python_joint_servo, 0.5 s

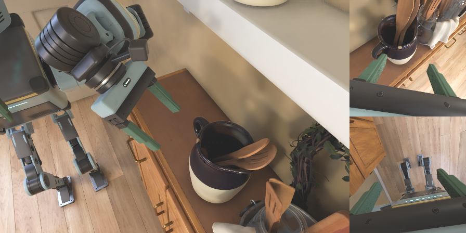R joints 158 3 -69 79 -56 115 -89, 387 33 185, -7 0 -100, 0 -100 0, 110. L joints -9 141 78 78 -104 104 -118, 617 380 244, 49 48 -72, 62 -78 -9, 80. Torso joints 251. Camera 862 281 590, -56 28 -78, 46 89 -1
right.servo_j([2.752, 0.045, -1.205, 1.374, -0.977, 2.008, -1.559])
right.gripper.move(0.110)
left.servo_j([-0.152, 2.454, 1.362, 1.356, -1.822, 1.814, -2.052])
left.gripper.move(0.080)
torso.move(0.251)

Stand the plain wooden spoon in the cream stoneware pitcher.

finish()
